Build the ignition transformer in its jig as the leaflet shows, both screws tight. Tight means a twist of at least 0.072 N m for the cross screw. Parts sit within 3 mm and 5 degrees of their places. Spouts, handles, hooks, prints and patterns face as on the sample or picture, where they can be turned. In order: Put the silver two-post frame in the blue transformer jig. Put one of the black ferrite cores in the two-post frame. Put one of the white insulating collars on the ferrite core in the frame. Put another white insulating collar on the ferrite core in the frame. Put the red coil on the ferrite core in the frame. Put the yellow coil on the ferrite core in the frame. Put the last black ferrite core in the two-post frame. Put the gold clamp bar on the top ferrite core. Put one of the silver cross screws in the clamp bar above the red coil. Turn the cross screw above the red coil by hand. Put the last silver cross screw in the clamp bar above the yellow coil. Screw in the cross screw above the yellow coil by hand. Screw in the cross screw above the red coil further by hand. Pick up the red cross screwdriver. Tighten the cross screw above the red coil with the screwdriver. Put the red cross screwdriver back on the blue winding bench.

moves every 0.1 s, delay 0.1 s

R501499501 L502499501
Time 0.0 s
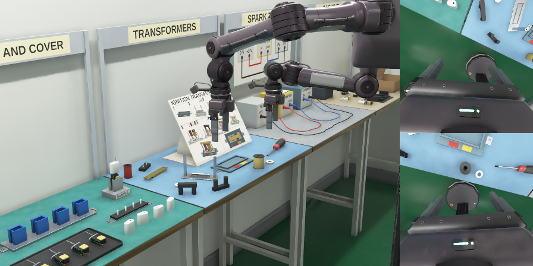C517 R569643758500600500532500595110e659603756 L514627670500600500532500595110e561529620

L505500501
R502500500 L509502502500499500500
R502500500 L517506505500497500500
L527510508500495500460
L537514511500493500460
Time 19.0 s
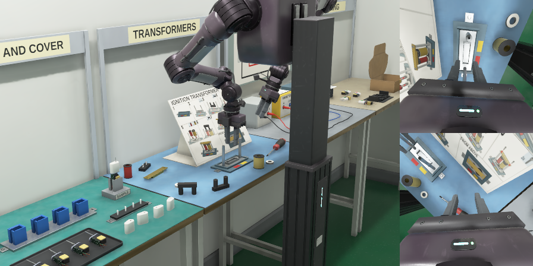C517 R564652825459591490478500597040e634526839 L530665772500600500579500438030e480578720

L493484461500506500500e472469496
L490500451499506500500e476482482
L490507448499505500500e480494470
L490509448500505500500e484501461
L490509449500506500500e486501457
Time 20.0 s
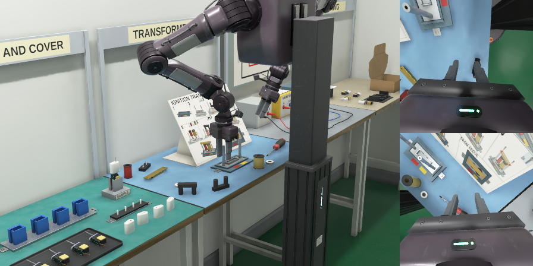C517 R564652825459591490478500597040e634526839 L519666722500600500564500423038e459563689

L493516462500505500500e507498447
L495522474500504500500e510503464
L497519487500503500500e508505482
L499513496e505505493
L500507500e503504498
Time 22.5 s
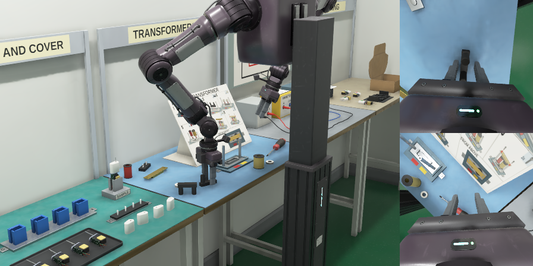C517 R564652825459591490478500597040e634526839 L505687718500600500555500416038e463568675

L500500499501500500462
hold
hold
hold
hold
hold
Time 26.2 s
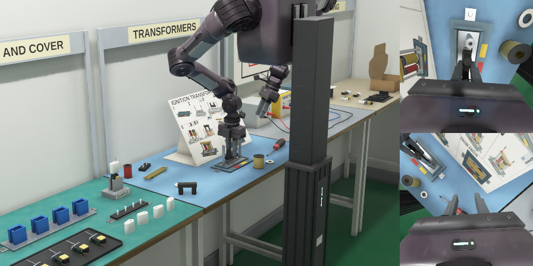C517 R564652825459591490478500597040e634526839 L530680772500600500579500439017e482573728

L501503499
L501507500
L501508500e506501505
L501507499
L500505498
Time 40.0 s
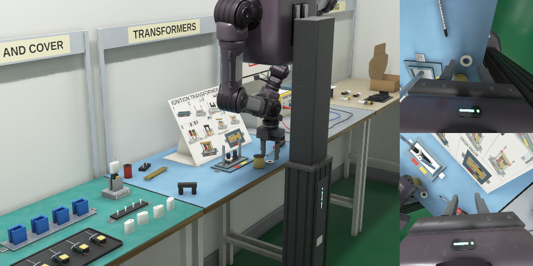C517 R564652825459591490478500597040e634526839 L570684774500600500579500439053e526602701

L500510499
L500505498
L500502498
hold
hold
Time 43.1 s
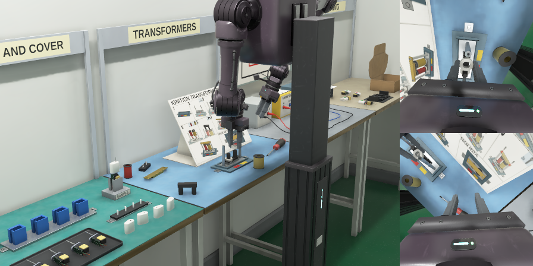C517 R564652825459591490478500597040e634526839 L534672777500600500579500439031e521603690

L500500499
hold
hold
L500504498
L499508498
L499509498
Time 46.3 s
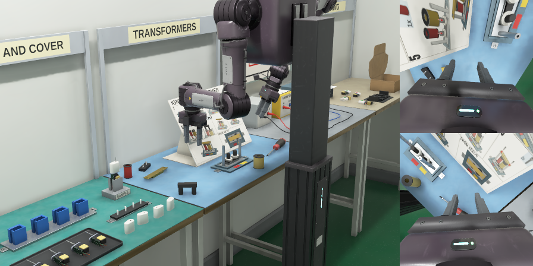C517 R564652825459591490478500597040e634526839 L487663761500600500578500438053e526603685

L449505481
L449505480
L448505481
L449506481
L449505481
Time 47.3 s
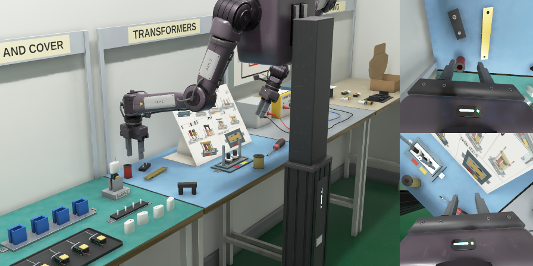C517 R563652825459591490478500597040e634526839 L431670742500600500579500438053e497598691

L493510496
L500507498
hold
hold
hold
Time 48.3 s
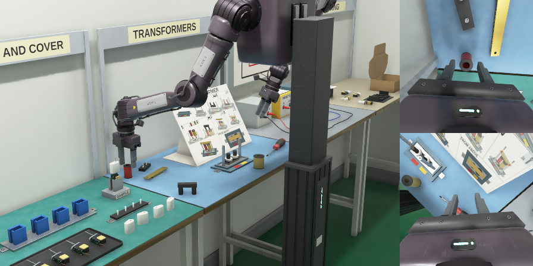C517 R564652825459591490478500597040e634526839 L426679740500600500579500438053e490595690

L500512498
L500505499
hold
hold
L501499499500500500460
L501499499500500500460
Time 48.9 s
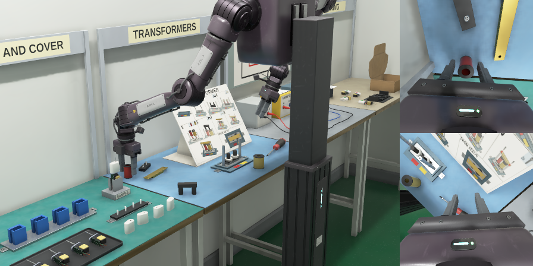C517 R564652825459591490478500597040e634526839 L426685740500600500579500438053e489594691

L501499499500500500460
hold
hold
L500500499501500500460
L501500499500500500468
L500500499500500500500
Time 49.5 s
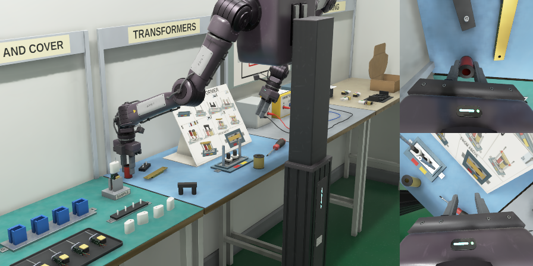C517 R564652825459591490478500597040e634526839 L426685740500600500579500438032e489594691

hold
Le504502503
Le510505505
L501500499e511505506
L501499499e509504506
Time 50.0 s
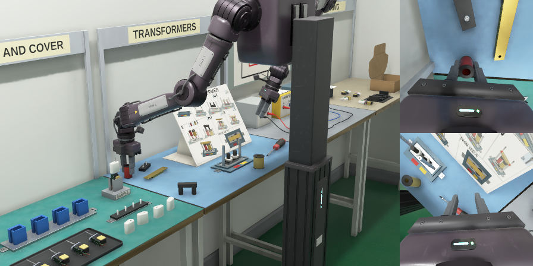C517 R563652825459591490478500597040e634526839 L426685740500600500579500438032e491595692

L501495499e507503504
L503488500
L512482502
L524479505
L537479509
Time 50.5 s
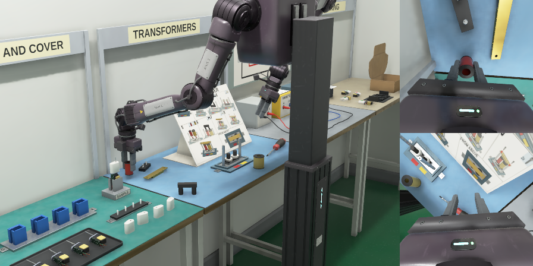C517 R563652825459591490478500597040e634525839 L428681741500600500579500438032e497598692

L546481511
L550482512
L549482513
L548483513
L549483512
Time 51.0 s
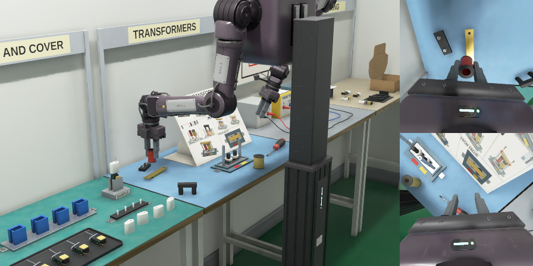C517 R564652825459591490478500597040e634525839 L452670747499600500579501438032e517603688

L549483512
L549482513
L549482512
L548483512
L548483512
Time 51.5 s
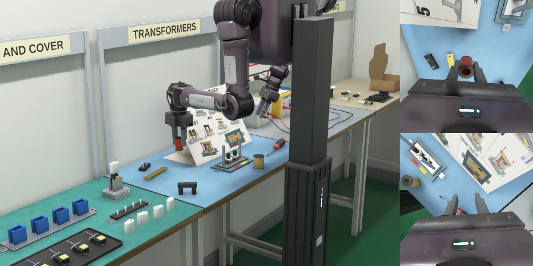C517 R564652825459591490478500597040e634526839 L479660755499600500579501438032e530603682

L549482512
L549482513
L549484513
L549488512
L549496512
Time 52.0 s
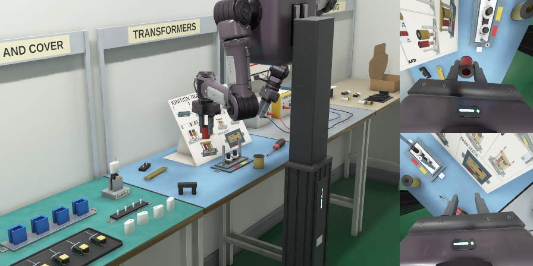C517 R564652825459591490478500597040e634526839 L506651762499600500579500438032e533602677

L541513510
L531530508
L518536504
L507533501
L501523499
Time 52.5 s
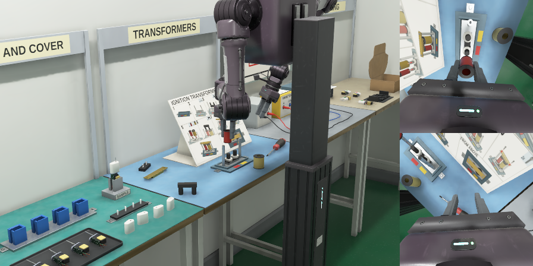C517 R564652825459591490478500597040e634526839 L526660767499600499579500438032e526603678

L500514498
L500507499
L500503499
hold
hold
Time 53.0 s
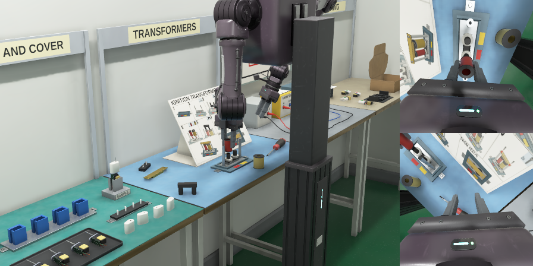C517 R564652825459591490478500597040e634526839 L526668767500600500578500438032e524603678

hold
L500503500
L501507500
L501508500
L500508499
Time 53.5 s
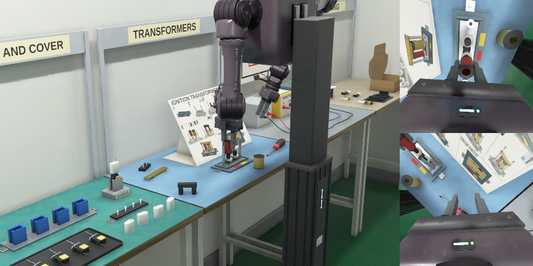C517 R564652825459591490478500597040e634526839 L527670768500600500578500438032e523603679

L500510499
L500512499
L500510498
L500507498501499500511
hold
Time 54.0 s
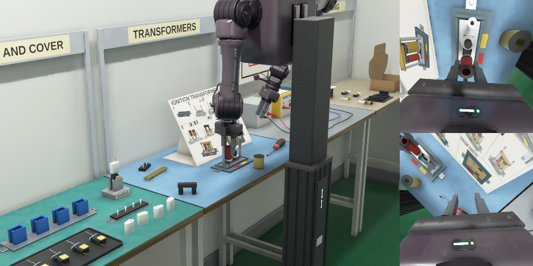C517 R564652825459591490478500597040e634526839 L526676768500600500579500438032e521603680

L501500499500500500500
hold
hold
L500500499
L500499499
L500494498
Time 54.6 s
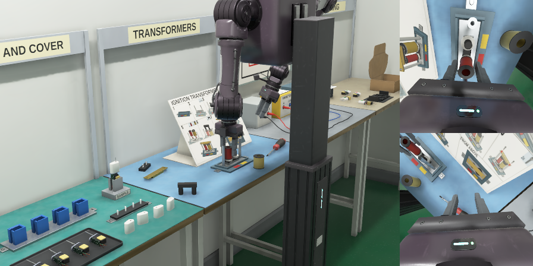C517 R564652825459591490478500597040e634526839 L527677768500600500579500439043e521603680

L500486498500500500522
L501474499
L505467499
L522475496
L540490492
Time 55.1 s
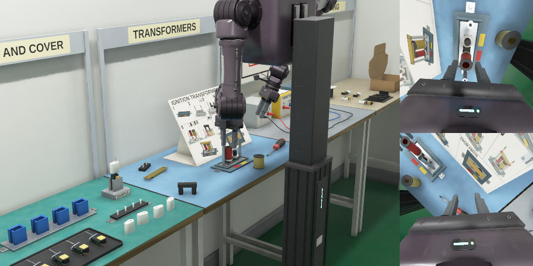C517 R564652825459591490478500597040e634526839 L527667768500600500579500439043e524603678

L549504491
L550513491
L545517492
L536517493
L521515496
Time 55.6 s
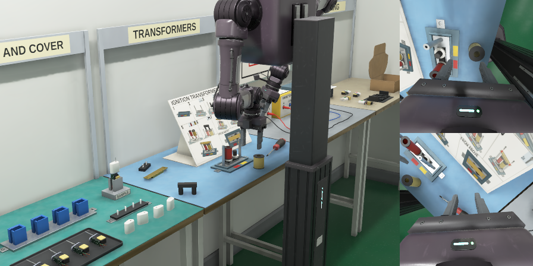C517 R564652825459591490478500597040e634526839 L552669764499600500579500439065e521603680

L508512498
L502507498
hold
hold
L500499499
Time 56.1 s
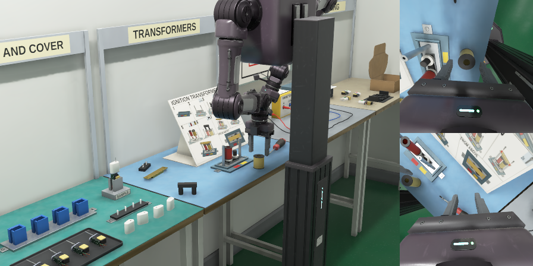C517 R564652825459591490478500597040e634526839 L557674763500600500579500439065e521603682

L500500499
L500504499
L500510498
L500518498
L500523498
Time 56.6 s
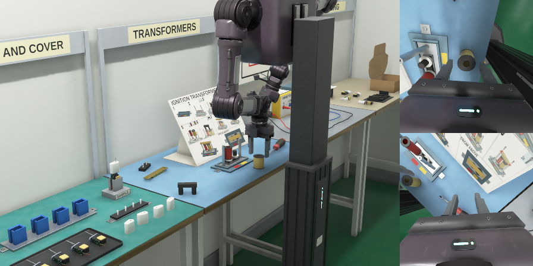C517 R564652825459591490478500597040e634526839 L557678763500600500579500439065e521603682

L500519498
L500511499
L500505499
hold
hold
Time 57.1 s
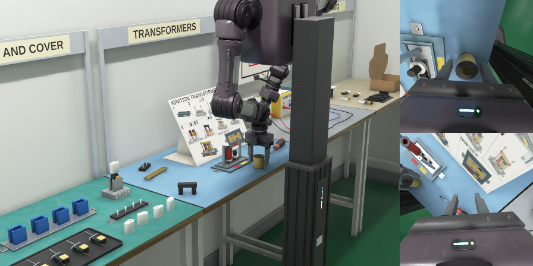C517 R564652825459591490478500597040e634526839 L557685762500600500579500439065e521603684

L500499499501500500460
L500499499500500500460
L500499499500500500460
L501500499500500500460
L500500499500500500460
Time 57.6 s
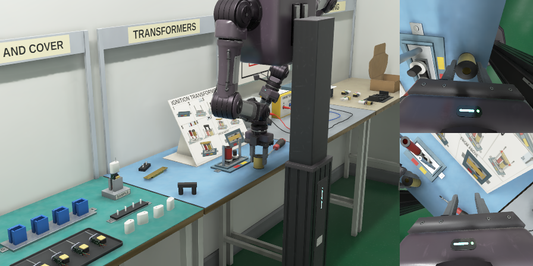C517 R564652825459591490478500597040e634526839 L557685762500600500579500439044e520603684

L500500499500500500490
L500499499500500500490
L500495499500500500490
L499488499
L495478502
L489470506
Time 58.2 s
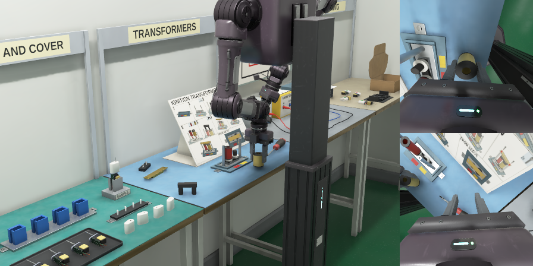C517 R564652825459591490478500597040e634526839 L557682763500600500579500439044e520603684

L477468513
L467471519
L462474522
L463477522
L470488517
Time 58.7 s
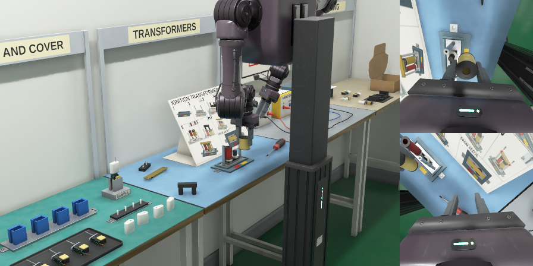C517 R564652825459591490478500597040e634526839 L541666772500600500579500439044e524603684

L480500511
L490507504
L498509500501500500500
L501507498
hold
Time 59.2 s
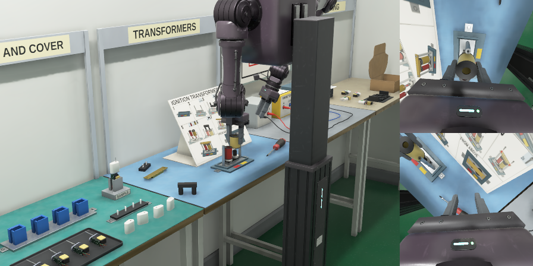C517 R564652825459591490478500597040e634526839 L534668777500600500579500439044e524603688

L500500499
hold
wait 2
L500503498
L499507498
L499508498
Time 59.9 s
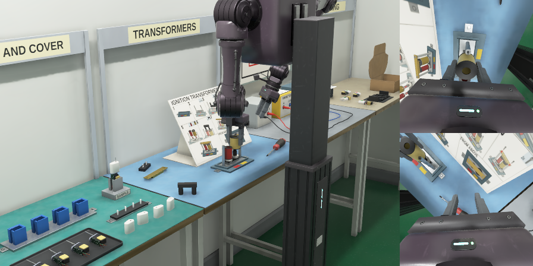C517 R564652825459591490478500597040e634526839 L534669777500600500579500439044e524603688

L500507499
L501509499
L501511498
L500510498500500500500
L500507499500500500510
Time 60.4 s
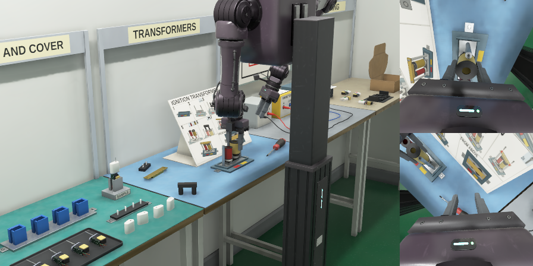C517 R564652825459591490478500597040e634526839 L534675777500600500579500439044e522603689

L500503499
hold
hold
L500498499
L500494499
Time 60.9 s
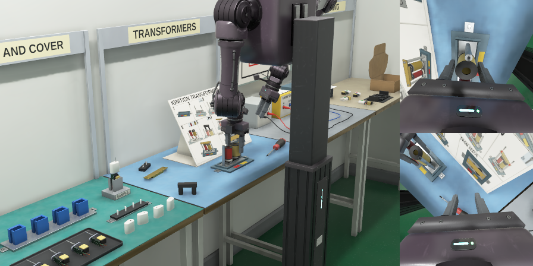C517 R564652825459591490478500597040e634526839 L533677777500600500579500439054e522603689

L500488499
L500477498500501500500
L500468496500503500500
L494464487500508500500
L487466476500514500484
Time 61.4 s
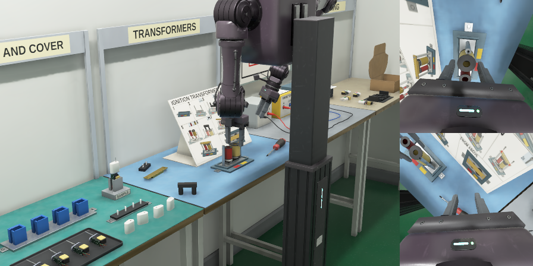C517 R564652825459591490478500597040e634526839 L533667777500600500578500437054e524603687

L480481464500515500500
L476496456500514500500
L474505453499514500500
L474509454499513501500
L474510455500512501500
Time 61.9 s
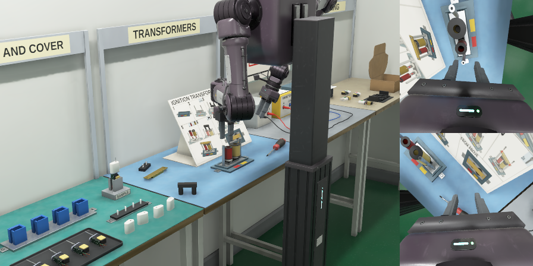C517 R564652825459591490478500597040e634526839 L522659758501600500559500419038e530601670

L474509455500512500500
L474508454500513500500
L475509454500513500500
L474509454500512500500
L474509455500512500500e508487481
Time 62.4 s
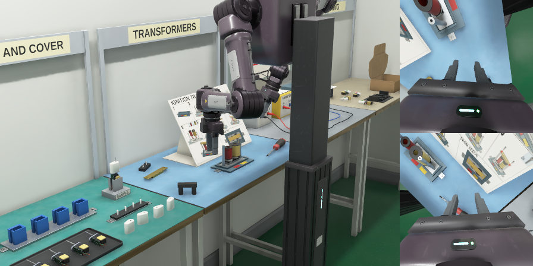C517 R564652825459591490478500597040e634526839 L508664733500600500537500407038e535595653

L474509455500512500500e504488481
L475509454500512501500e497487481
L474508454499513501500e489487478
L475508456499512500500e484486478
L478510461500510500500e483485480
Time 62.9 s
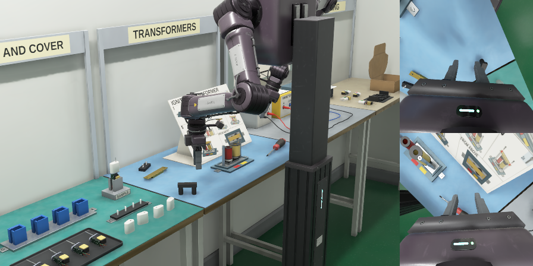C517 R564652825459591490478500597040e634526839 L493669709500600500514500401038e535587641

L483511469500508500500
L490511482500505500500
L497511493500502500500
hold
hold
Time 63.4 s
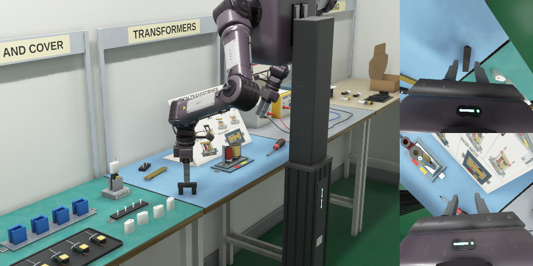C517 R563652825459591490478500597040e634526839 L485675696500600500501500400038e528582634

hold
L501500499
L501501499
L500503499
L500506500
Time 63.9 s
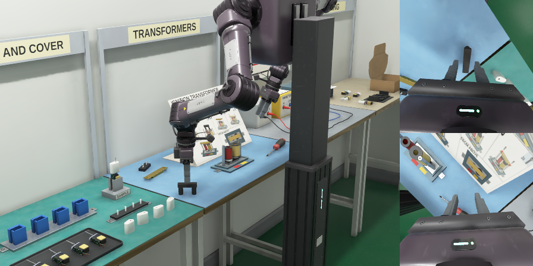C517 R564652825459591490478500597040e634526839 L485676696500600500502500400038e528582634

L500510500
L500512500
L501510500
L501507499
hold
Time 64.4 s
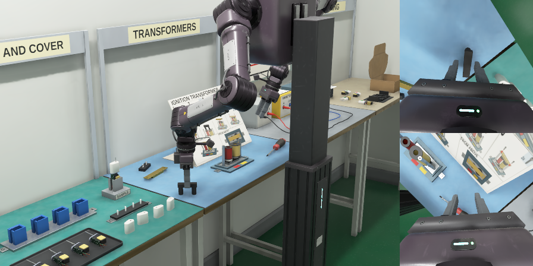C517 R563652825459591490478500597040e634526839 L485681696500600500502500400038e526583635

hold
hold
L500500499500500500462
hold
hold
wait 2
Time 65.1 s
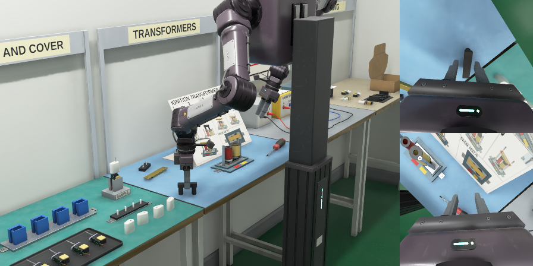C517 R564652825459591490478500597040e634526839 L485682696500600500502500400037e526583635

hold
hold
hold
Le506502502
Le513504505
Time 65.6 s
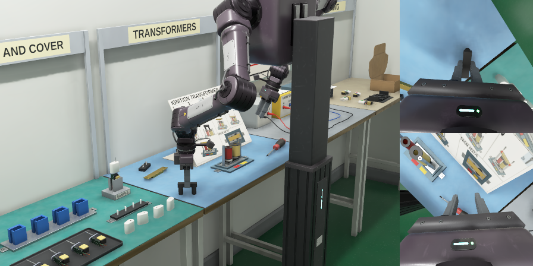C517 R564652825459591490478500597040e634526839 L485682696500600500502500400017e526583635

Le516505507
L501498499e516505507
L501493500e512503505
L501488502500498501500e509502503
L507482511500494501500
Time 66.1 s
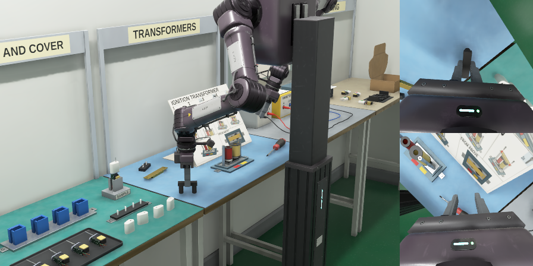C517 R564652825459591490478500597040e634526839 L485680696500600500502500400017e533585638

L514478523500491500500
L520478534500489500500
L524480541500487500500
L527480544500486500500
L526480545501487500500
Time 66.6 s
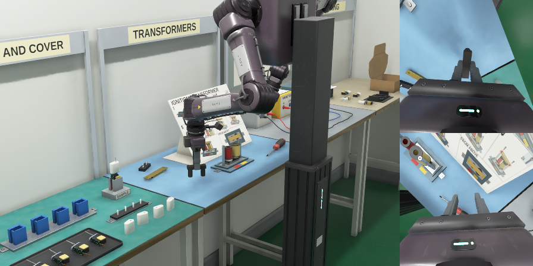C517 R564652825459591490478500597040e634526839 L495669713499600499522500402017e542589645

L526481544501487500500
L526481543500487500500
L526481543500487500500
L525480544501487499500
L526480543501487499500
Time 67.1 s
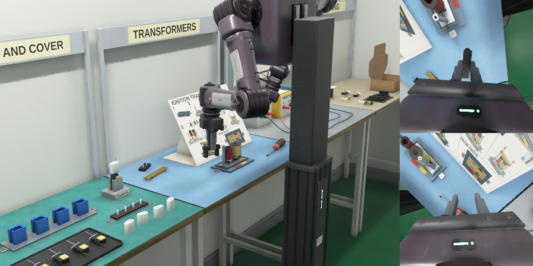C517 R564652825459591490478500597040e634526839 L510658738499600499546500411017e539594653

L527480543501487500500
L526481543500487500500
L525482543500487500500
L526487543501486500500
L524496540501485500500
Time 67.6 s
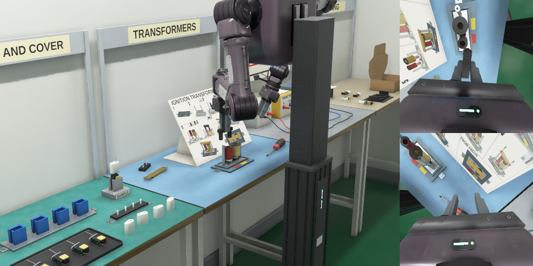C517 R564652825459591490478500597040e634526839 L524648762499600499567500426017e532602671

L516512526500487499500
R500499498 L507524511501491499500
L502522502501496500500
L500514498
L500507498
